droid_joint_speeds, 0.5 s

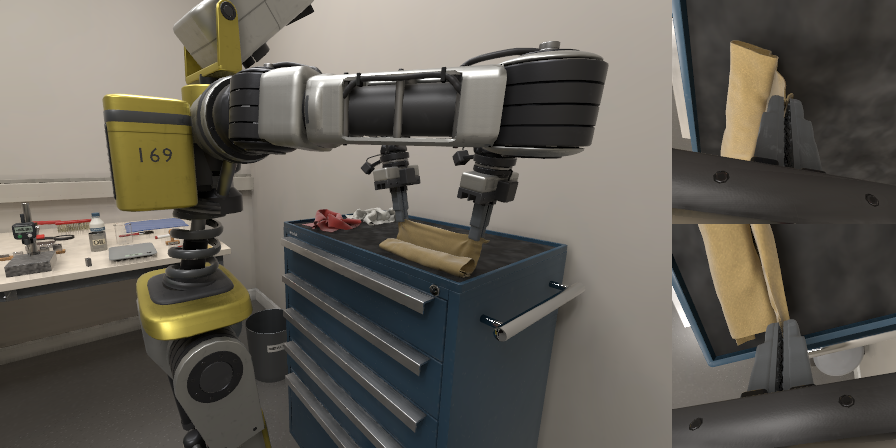R joints 85 63 -82 102 -86 85 -52, 451 -279 473, 5 17 -98, 100 0 5, 2. L joints 108 2 -111 82 -69 63 -16, 448 -80 476, 6 -17 -98, 100 2 6, 3. Torso joints 483. Base. Camera -117 -626 614, 55 81 -20, 83 -56 0

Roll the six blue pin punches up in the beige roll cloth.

[-0.03, 0.25, 0.03, 0.38, -0.09, -0.12, 0.14, 0.97, 0.15, 0.03, -0.05, 0.39, -0.18, -0.16, 0.40, 0.95, 0.000, 0.000, 0.000, 0.000]
